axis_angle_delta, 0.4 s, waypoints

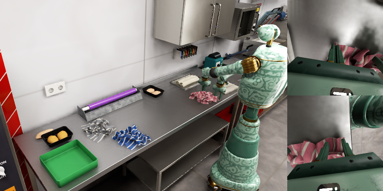R 324 40 16, 0 0 -100, -100 -1 0, 40. L 495 30 14, 0 -1 -100, -100 0 0, 2. Base. Camera -656 1907 1105, 64 -60 -48, -67 -74 3

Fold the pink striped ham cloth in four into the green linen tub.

right position: 0.0 -0.1 -0.6; rotation: 0.50 -0.70 -0.51 0.1
left position: 0.0 0.0 -0.1; gripper: 0.0
base: 0.0 0.0 0.0
